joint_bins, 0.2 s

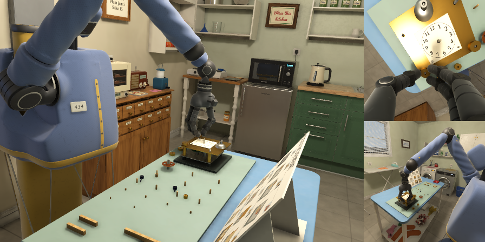R joints 145 -11 -123 107 -31 41 -31, 551 262 104, -1 -1 -100, -44 -90 1, 12, tips 0 -19 176, 15 16 177, -15 16 177. Torso joints 454. Base. Camera 1141 -782 472, -53 81 -26, 82 57 8

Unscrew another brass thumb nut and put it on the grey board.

137 122 118 129 147 131 59 0 128 128 128 128 128 128 128 128 128 128 128 128 128
